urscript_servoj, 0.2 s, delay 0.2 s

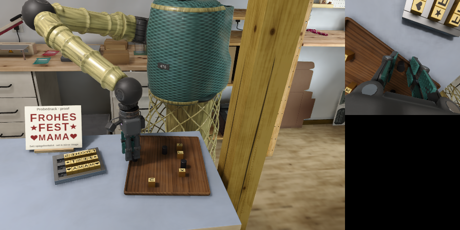R joints 105 15 67 106 -81 -68 -56, 632 123 889, 0 0 -100, -62 -79 0, 34. Torso joints 631. Base. Camera 1269 606 1460, -79 -40 -47, -48 88 4
servoj([1.8248, 0.2586, 1.1714, 1.8463, -1.4068, -1.1885, -0.9716])
rq_move(177)
set_torso([0.631])
set_base([0.000, 0.000, 0.0000])

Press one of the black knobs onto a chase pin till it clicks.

servoj([1.8174, 0.2563, 1.1659, 1.8455, -1.4164, -1.1813, -0.9683])
set_base([0.000, 0.000, 0.0002])
